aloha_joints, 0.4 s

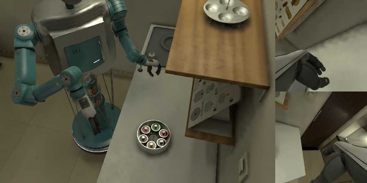R joints 69 23 -48 101 37 -102 49, 547 -125 392, 0 0 -100, 100 0 0, 96, tips 15 -12 123, 21 106 124, 4 106 125. L joints -32 12 0 133 -34 -92 90, 222 390 113, 11 11 -99, -11 -99 -12, 19, tips 15 -30 124, 21 -64 126, 4 -64 126. Torso joints 402. Base. Camera 1162 -214 1319, -56 28 -78, 47 88 -2
[-0.552, 0.217, -0.008, 2.323, -0.602, -1.610, 1.579, 0.20, 0.015, -0.030, 0.124, 0.021, -0.064, 0.126, 0.004, -0.064, 0.126, 1.209, 0.405, -0.836, 1.756, 0.645, -1.784, 0.863, 1.00, 0.015, -0.012, 0.123, 0.021, 0.106, 0.124, 0.004, 0.106, 0.125, 0.402, 0.000, 0.000, 0.000]

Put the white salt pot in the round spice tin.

[-0.663, 0.221, 0.135, 2.365, -0.480, -1.742, 1.754, 0.20, 0.015, -0.029, 0.125, 0.021, -0.064, 0.126, 0.004, -0.064, 0.126, 1.209, 0.404, -0.837, 1.755, 0.644, -1.784, 0.864, 1.00, 0.015, -0.012, 0.123, 0.021, 0.106, 0.124, 0.004, 0.106, 0.125, 0.402, 0.000, 0.000, 0.000]
